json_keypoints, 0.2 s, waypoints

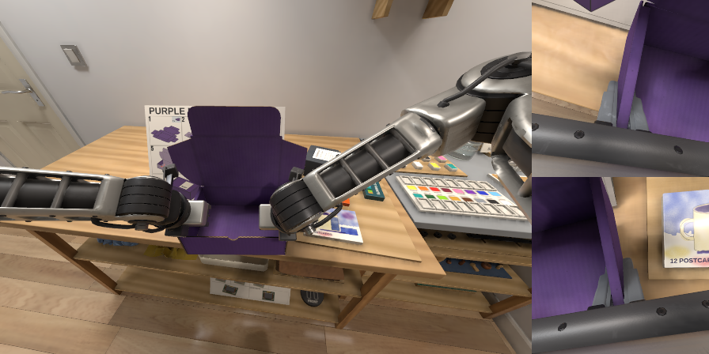R 402 -94 51, 50 -7 -86, -14 -99 -1, 9. L 440 124 53, 50 -7 -87, -15 -99 0, 9. Base. Head -8 38. Camera 126 -12 425, 78 -11 -62, -14 -99 0
{"right": {"points": [341.5, -85.5, 154.2, 403.9, -79.1, 50.9, 399.8, -107.9, 50.7]}, "left": {"points": [380.8, 131.9, 156.4, 438.1, 109.2, 52.5, 442.4, 138.0, 52.6]}, "base": [0.0, 0.0, 0.000], "head": [-0.140, 0.665]}

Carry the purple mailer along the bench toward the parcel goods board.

{"right": {"points": [350.2, -80.4, 137.1, 412.5, -76.6, 33.8, 408.3, -102.5, 33.7]}, "left": {"points": [393.4, 136.2, 139.4, 450.7, 114.0, 35.5, 455.0, 139.9, 35.6]}, "base": [0.2, -0.1, 0.000], "head": [-0.138, 0.663]}
